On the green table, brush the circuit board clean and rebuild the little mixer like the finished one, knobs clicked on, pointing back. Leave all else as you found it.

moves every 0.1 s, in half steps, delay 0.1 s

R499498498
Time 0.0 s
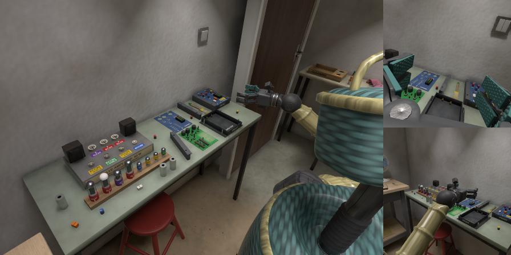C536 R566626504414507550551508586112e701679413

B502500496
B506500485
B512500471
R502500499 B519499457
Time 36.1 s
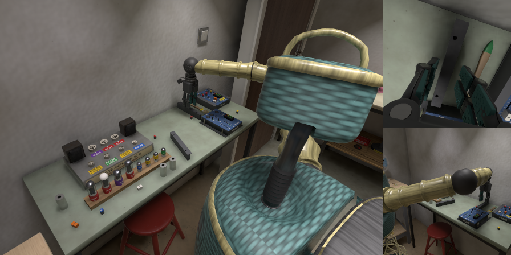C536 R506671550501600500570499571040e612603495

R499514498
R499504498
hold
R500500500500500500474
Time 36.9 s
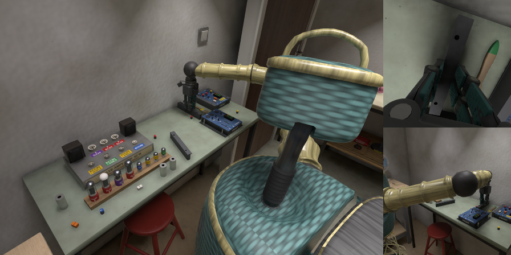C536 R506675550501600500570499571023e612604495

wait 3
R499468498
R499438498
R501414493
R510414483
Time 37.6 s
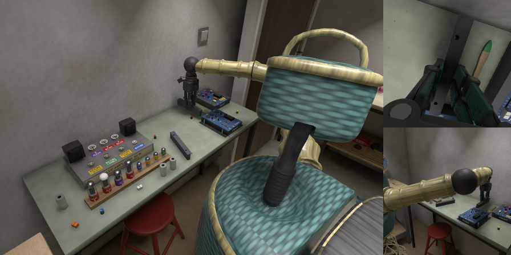C536 R506666550501600500570500571023e612602494

R529440462e544484486
R551472440
R561492429498500501500
R561498422
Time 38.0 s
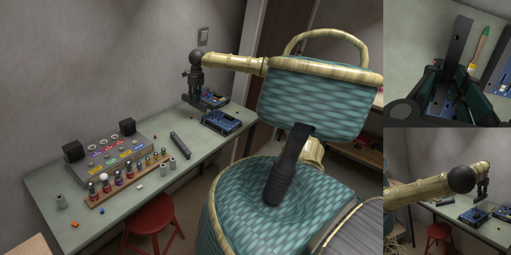C536 R514656540500600501570499571023e621598491

R558500421
R561500422
R563500422
R561500422e574526475
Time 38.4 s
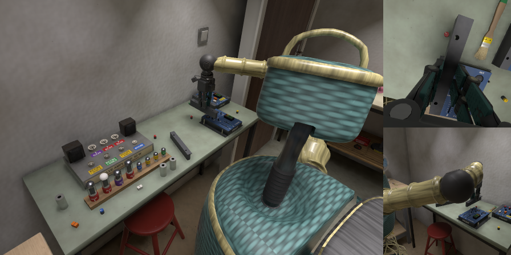C536 R527656523500600501570500571023e639599486

R555510429
R548522439
R529532462
R509538485
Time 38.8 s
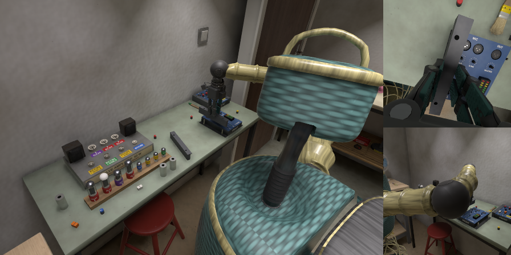C536 R538659509500600500570500571023e654605480

R501528497
hold
hold
hold
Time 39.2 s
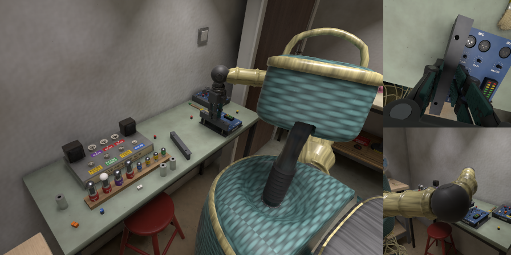C536 R539663509500600500570500571023e655607480

R497510499
R500518500
R502520499
R499518498
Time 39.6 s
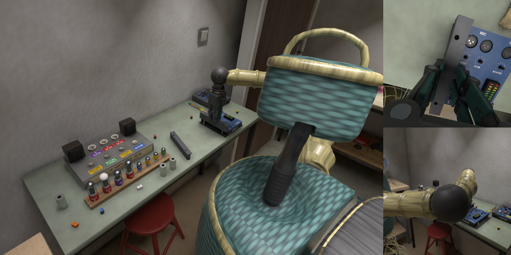C536 R539666509500600500570500571023e656607480

R499522498
R497528499
R499526498500500500500
R499520498
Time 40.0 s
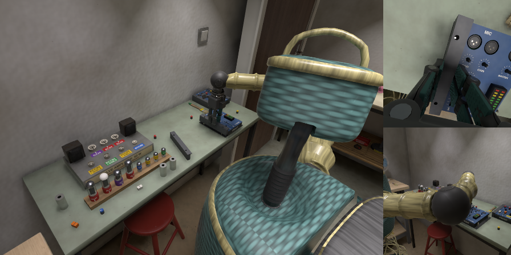C536 R539671509501600500570500571023e656609481

R499510498
hold
hold
R500500500
hold
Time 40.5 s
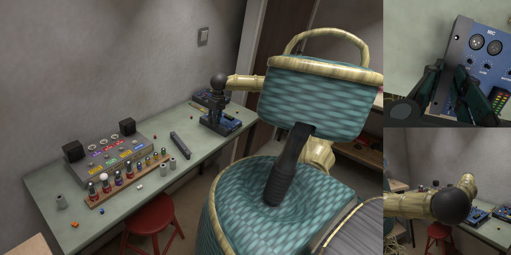C536 R539673509501600500570499572023e655609481

hold
hold
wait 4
R499500498500500500510
hold
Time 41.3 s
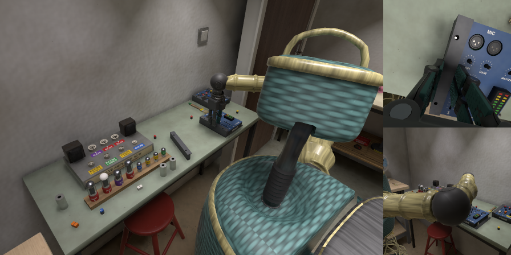C536 R539673509500600500570500571023e656609481

R500500500
hold
R499494498
R498470496500498500500
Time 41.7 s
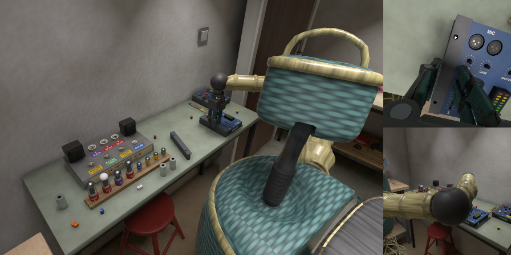C536 R539673509501600500570500571033e656609481

R492448492500490500500
R478450474500460500503
R463468457501430497505
R455488449501414497500
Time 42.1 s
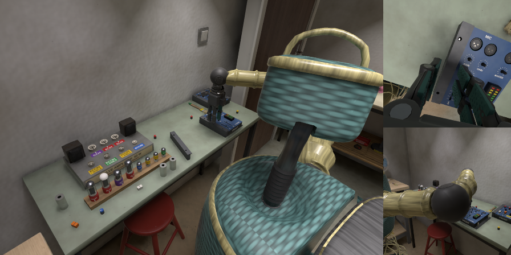C536 R537665506500600500560500580033e654606481

R454500448499412498500e464494517
R456506447497410499500
R455506449500410500504
R452504448500410500500
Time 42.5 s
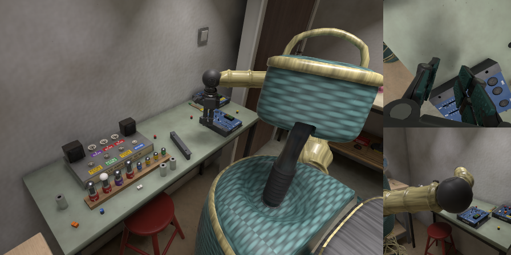C536 R528664495502600500498500600038e646604484

R453504446500410500500
R454504448500410500500e459498517
R456504447498410501504
R457506449498412501500
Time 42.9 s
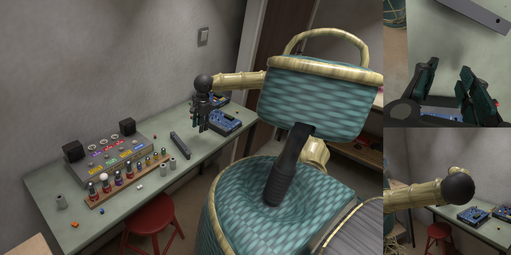C536 R518665484501600502435499576042e637602487

R454506448498412501500
R454504448500410500500
R454504448500410500500e446502516
R457504449497414499500e446508516
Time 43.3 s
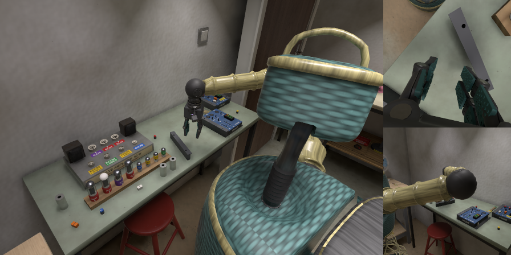C536 R508666473500600501402500519046e626600491

R458504452497420499500
R467504462498434501500
R478502473498454501500
R489500485500478500500
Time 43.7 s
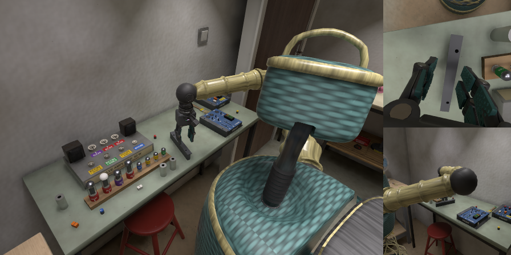C536 R499667463500600500408500461046e615601493

R497500497500494500500
hold
hold
R502516499500500500495
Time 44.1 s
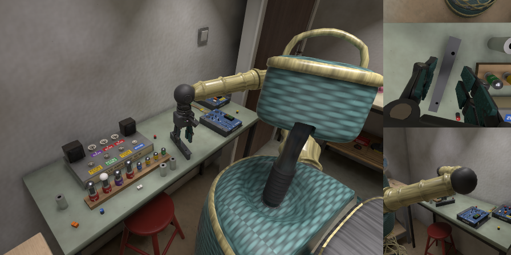C536 R498667461500600500412500452046e613601494

R502530499500500500494
R502536499
R500530500
R500518500
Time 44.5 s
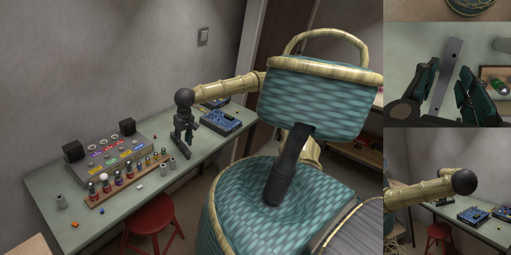C536 R498672461500600500412500452040e613603494

hold
hold
R499498498500500500474
hold
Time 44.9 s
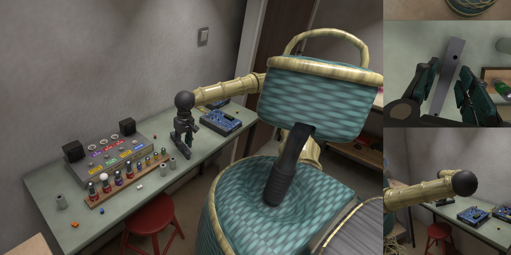C536 R499675461500600500412500452040e613604495

hold
hold
hold
hold
R502474504500504500500
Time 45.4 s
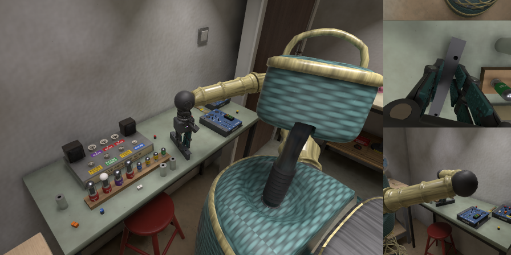C536 R498674461500600500412500452023e613604495

R506448510500510500500e517484493
R522440527500530500500e537486489
R539448547500552500500
R547464561500562500500
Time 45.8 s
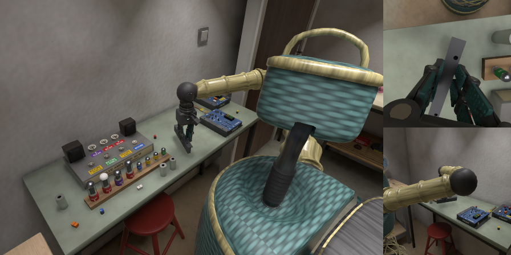C536 R503663467500600500404500472023e621601492

R549482564500566500500
R549492564500568500500
R549492564502568499500
R548494562502568499500
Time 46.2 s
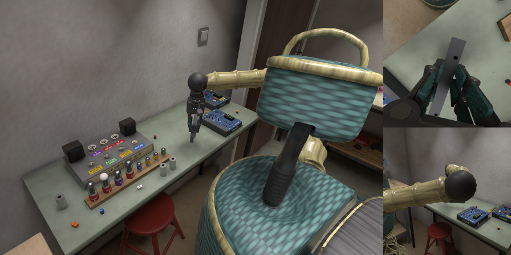C536 R513661480499600499401500516023e631601489

R548494562502568499500e550516485
R549492564502568499500
R549492564502566499500
R549492564502566499500
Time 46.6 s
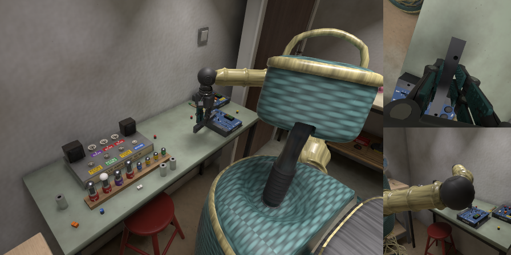C536 R523659494500600500422500563023e642604486

R549492564502568499500
R549492564502568499500
R548494562500566500500
R549492564502568499500
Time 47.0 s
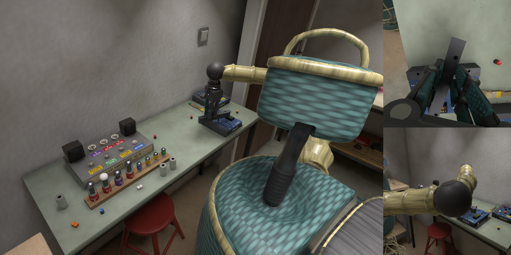C536 R534658508500600500463500593023e650606482

R550494563502568499500e526514489
R548492562502566499500e522512491
R548492562502568499500e520510491
R548492562502568499500
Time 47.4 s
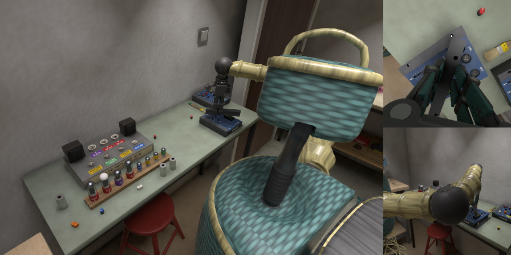C536 R545657522500600501513499599023e657608480

R548494562502568499500
R548500562502566499500
R543508556499560498500
R526526537499538498500
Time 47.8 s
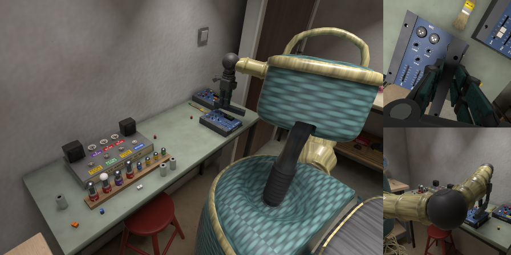C536 R556657536501600500560499580023e660610478

R511540515502518499500
R503528503
hold
R499498498
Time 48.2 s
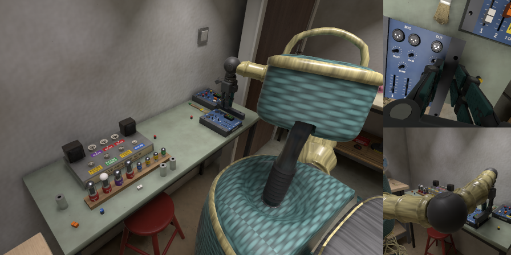C536 R559663540501600501570499571023e661612478

hold
hold
hold
R497508499
R497518497
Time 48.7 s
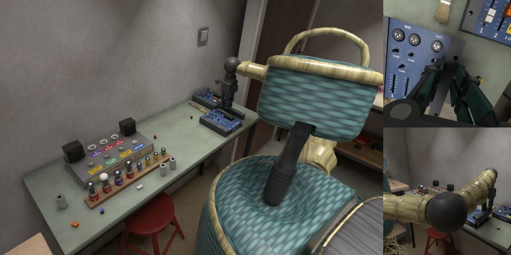C536 R559663540501600501570499571023e661612478

R497520499
R499518498
R499522498
R500530500
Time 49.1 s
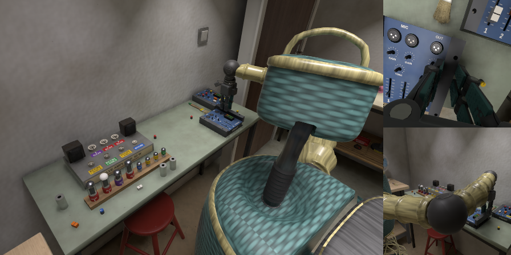C536 R558668539501600501570499571023e661613478

R500526500
R499518498
R499508498501500497500
R499502498
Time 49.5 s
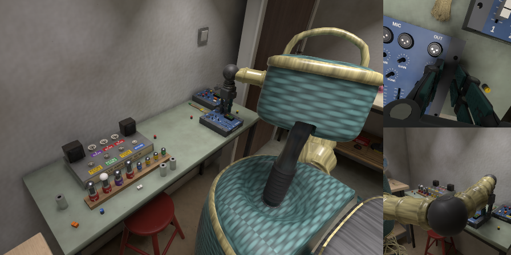C536 R558673539501600500570499572023e661614478

hold
hold
R500498500
hold
hold
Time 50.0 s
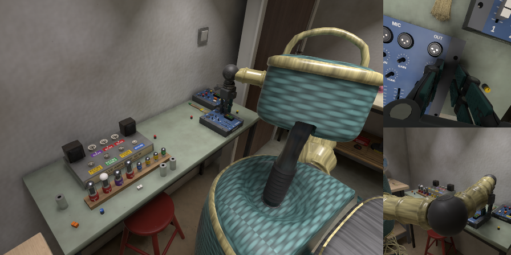C536 R558673539502600500570499572023e661614479

hold
R499500498500500500510
R499500498500500500508
hold
hold
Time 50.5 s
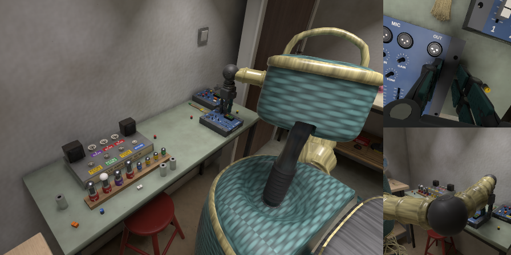C536 R558673539501600500570499572031e661614479

R500488500
R500462500502500499500
R505448502503506501503
R518460512508518508500
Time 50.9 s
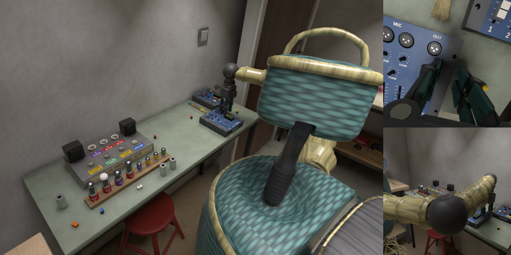C536 R558670540502600501570498572031e661613478

R532482524511528511503
R538502529514532512500
R536512528515534511503
R535514527515534509500
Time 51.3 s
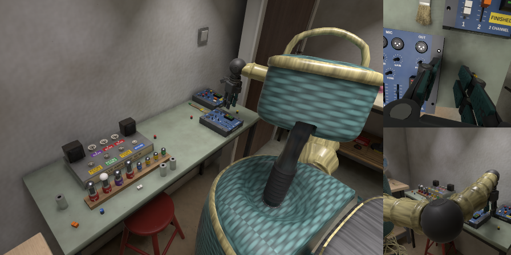C536 R564665544496600508582499558036e668615474

R535512527515532509500
R538516528516532508500
R537516526518532506500
R534514525518532506500
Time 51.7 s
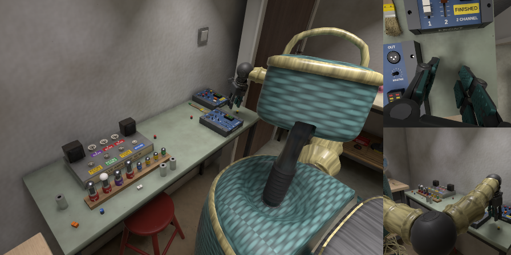C536 R572668550493598521593500536040e675621470

R532510524515530505503
R523508519512522502500
R515504511509514501500
R506502504
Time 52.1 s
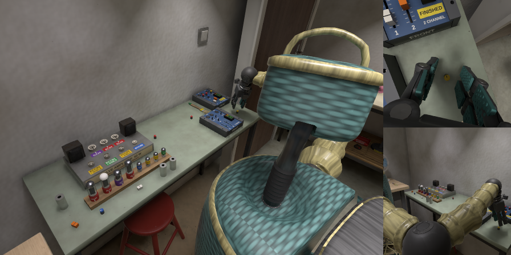C536 R579671556495594532599500515043e679625467

R502500499502502499500
hold
hold
hold
